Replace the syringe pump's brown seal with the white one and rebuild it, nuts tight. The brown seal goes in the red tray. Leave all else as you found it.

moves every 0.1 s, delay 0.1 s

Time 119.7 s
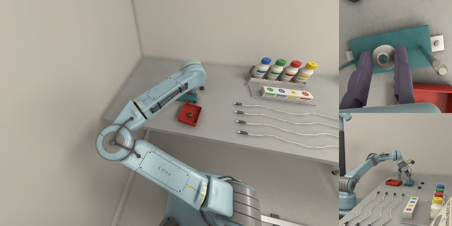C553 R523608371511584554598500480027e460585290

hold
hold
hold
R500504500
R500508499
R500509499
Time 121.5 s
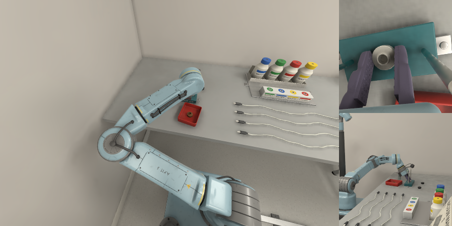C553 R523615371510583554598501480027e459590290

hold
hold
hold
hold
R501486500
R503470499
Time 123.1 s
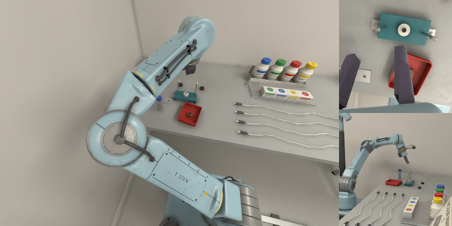C553 R514581366498591542597493521046e473555279

R467513488492461499500
R467513488493461500500
R467513487495461502500
R467513487497462504500e524478497
R472512489499465505500e520483500
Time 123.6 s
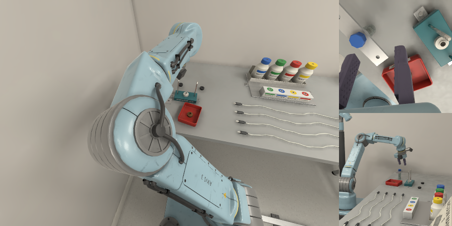C553 R496588359475595520557498582046e485540271

R476512491501471505500
R483512493501480504500
R490511496500488503500
R496507498
hold
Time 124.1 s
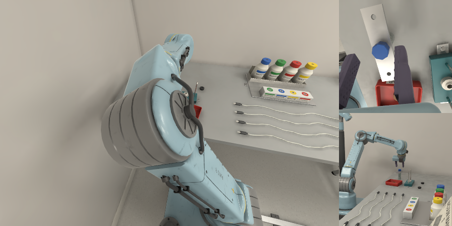C553 R486594356463592507520500598046e493534272

R500500500500500500500
hold
R500502500
R500510498
R500518498
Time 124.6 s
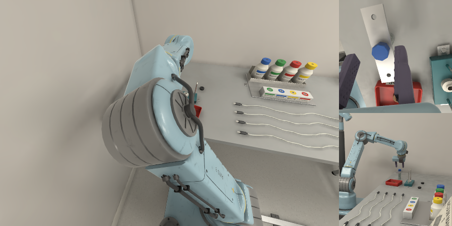C553 R486595355462592507520500598046e493534273

R499520498
R500518498
R500514497
R500510497
R499506497
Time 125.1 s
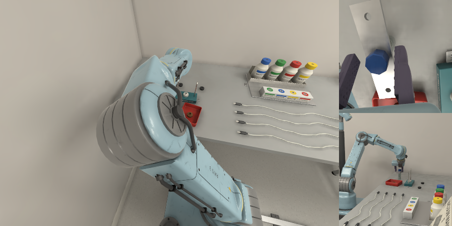C553 R486605354462592507520500598046e490537273

hold
hold
R500500500500500500460
R500500500500500500460
R500500500500500500460
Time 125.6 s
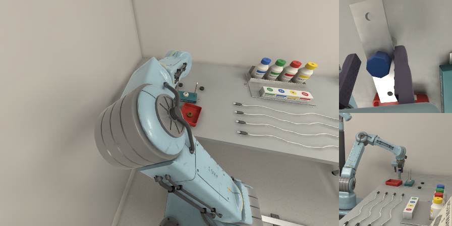C553 R486606353462592507520500598041e489537273

R500500500500500500465
hold
hold
hold
hold
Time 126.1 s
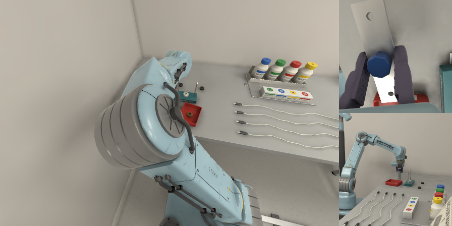C553 R486606353462592507520500598029e489537273

R507490504
R515480510
R528475517
R537475522
R543476525
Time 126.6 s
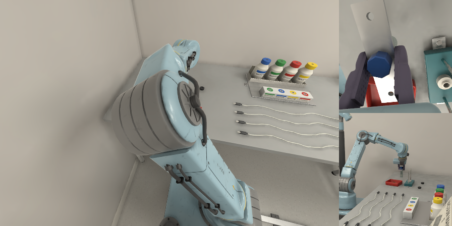C553 R494597359463592507520501598029e495534276

R543478526
R543483527e521501530
R541489525
R529502517
R516511509
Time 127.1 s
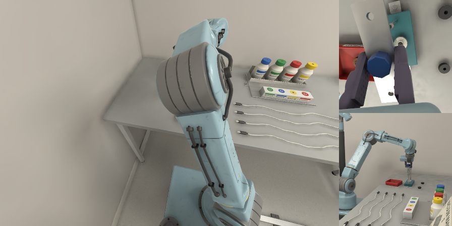C553 R517589373462592507520501598029e508532292

R505510504
R502503501500501500500
hold
hold
R499502500
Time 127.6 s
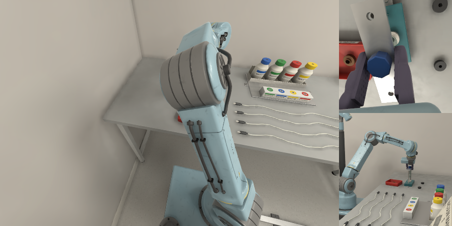C553 R520592374462592507520501598029e509534295

R499504500501500500500
R500506500
R500507499
R500508500
R500507500
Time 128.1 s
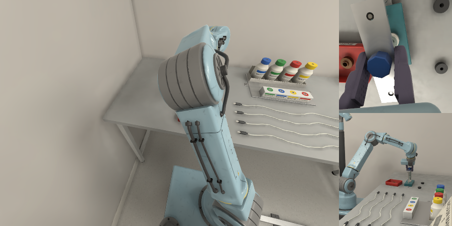C553 R519595374462592508520500598029e508534295

R500504500
hold
hold
R500500499
hold
R501500500
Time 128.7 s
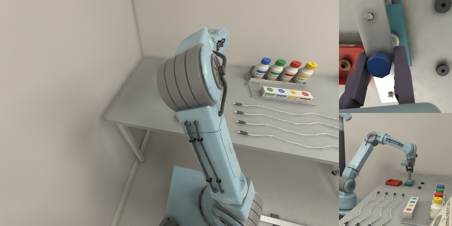C553 R519596374462592508520500598029e508535296

R501500500500500499500
R501500501
R500500501500500500500
hold
R500502500
